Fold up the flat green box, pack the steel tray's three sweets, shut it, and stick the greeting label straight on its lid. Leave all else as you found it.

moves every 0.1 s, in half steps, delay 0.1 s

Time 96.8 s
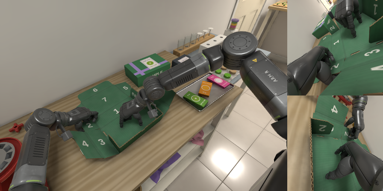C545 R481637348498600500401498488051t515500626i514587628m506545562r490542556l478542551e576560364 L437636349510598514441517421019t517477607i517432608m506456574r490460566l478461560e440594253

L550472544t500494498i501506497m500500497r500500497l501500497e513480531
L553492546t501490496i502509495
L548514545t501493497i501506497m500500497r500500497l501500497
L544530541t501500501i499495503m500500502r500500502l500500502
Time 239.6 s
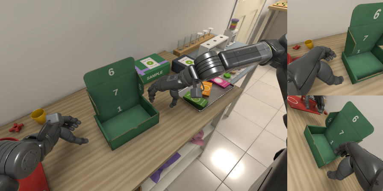C545 R515605351487599505406486532064t515508624i521586625m504586625r488587621l473589609e624564365 L443607320545583533558501419069t515495624i521411625m504411625r488411621l472397603e433576205

R598478542506518515500 L512500460480504528500l500503502e504474493
R564486527502512510500 L508498475l500503502e503484497
L503498490495502506500l501504502
R500500500
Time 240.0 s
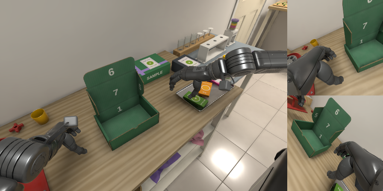C545 R536600361476596511414473543064t515508624i521586625m504586625r488587621l473589609e646571355 L445607311529594520556500417069t515495624i521411625m504411625r488411621l472402606e433572203

Ll500503501
Ll500504501
Ll500504502
L504498498l500504502
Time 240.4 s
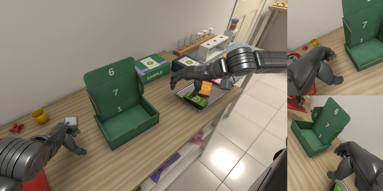C545 R536600361477597511413474543064t515508624i521586625m504586625r488587621l473589609e646572355 L444607311529594519556499417069t515495624i521411625m504411625r488411621l472407607e433572204

R504498498 L505498497
L503498497l500501500
hold
R501498498
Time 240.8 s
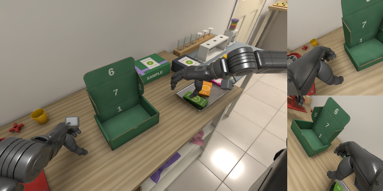C545 R537600361477597511413474543064t515508624i521586625m504586625r488587621l473589609e647572355 L445607311529594519556499417069t515495624i521411625m504411625r488411621l472411609e433572204

hold
hold
R498498499
R495498496 B500497500
R490498490 B500493500
